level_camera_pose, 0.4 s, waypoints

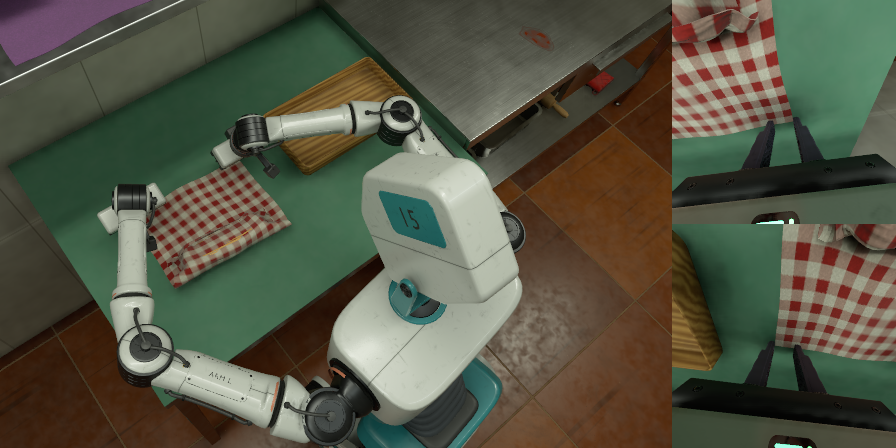R -164 1218 791, -26 90 34, -79 0 -61, 35. L -375 1218 625, -26 91 33, -79 0 -61, 35. Base. Camera 1235, 7 89 45, 100 -7 0
R459804448474590534421500439035 L406804406474591533421500439035 B500500500

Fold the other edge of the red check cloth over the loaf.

R459805448474591533421500439025 L407806406474591534420500440025
